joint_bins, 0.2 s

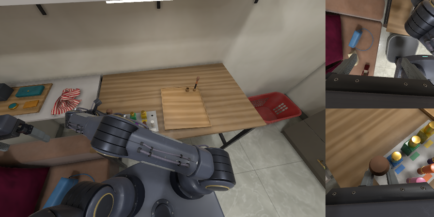R joints -68 81 -26 58 -24 68 108, 470 190 87, 46 -41 -79, -65 -76 1, 27. L joints -20 -18 -27 103 -28 91 -7, 271 385 322, 0 0 -100, 0 -100 0, 110. Torso joints 482. Camera 41 -14 704, 55 -14 -83, -24 -97 0

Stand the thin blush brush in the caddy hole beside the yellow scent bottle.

128 128 128 128 128 128 128 63 128 128 128 128 128 128 128 255 128
